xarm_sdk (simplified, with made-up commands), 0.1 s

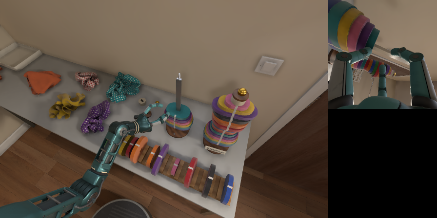R 660 -184 1026, 79 -62 -1, -3 -6 100, 51, tips 0 -38 153, 28 16 152, -28 16 152. Base. Camera 246 -358 1692, 53 22 -82, 30 -95 -6
arm.set_servo_cartesian([660.1, -183.8, 1025.7, 90.6, -3.6, 52.0])
arm.set_gripper_position(296)
arm.move_thumb(0.0, -37.8, 152.6)
arm.move_index(27.6, 15.9, 152.3)
arm.move_middle(-28.0, 16.2, 152.2)
base.move(0.0, 0.0, 0.0)

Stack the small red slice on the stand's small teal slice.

arm.set_servo_cartesian([660.4, -184.2, 1025.2, 90.6, -3.6, 52.0])
arm.set_gripper_position(282)
arm.move_thumb(0.0, -33.7, 152.5)
arm.move_index(27.2, 15.5, 152.5)
arm.move_middle(-28.5, 16.2, 152.3)
base.move(0.1, 0.0, 0.0)
